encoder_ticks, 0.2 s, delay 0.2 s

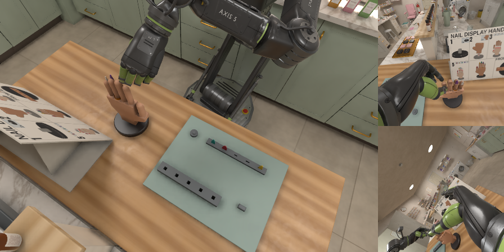R joints 22 35 20 108 -90 51 -121, 521 -301 341, 32 93 17, 94 -33 5, 96, tips 15 -12 123, 21 106 124, 4 106 125, -13 107 122, -28 104 102. L joints 84 28 -63 85 48 -83 88, 646 100 241, 22 -42 -88, -87 -49 1, 5, tips 15 -32 124, 15 -62 126, 6 -44 74, -10 -40 65, -22 -39 59. Torso joints 439. Base. Camera 806 459 643, -36 -33 -87, -69 72 1
2294,2444,2272,3279,1018,2627,672,96,15,-12,123,21,106,124,4,106,125,-13,107,122,-28,104,102,2998,2365,1337,3016,2599,1108,3049,5,15,-32,124,15,-62,126,6,-44,74,-10,-40,65,-22,-39,59,439,0,0,2048

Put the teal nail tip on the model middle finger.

2294,2443,2272,3278,1019,2627,671,96,15,-12,123,21,106,124,4,106,125,-13,107,122,-28,104,102,2895,2561,1383,3163,2657,1186,2987,5,15,-32,124,15,-62,125,6,-44,74,-10,-40,66,-21,-39,58,438,0,0,2048
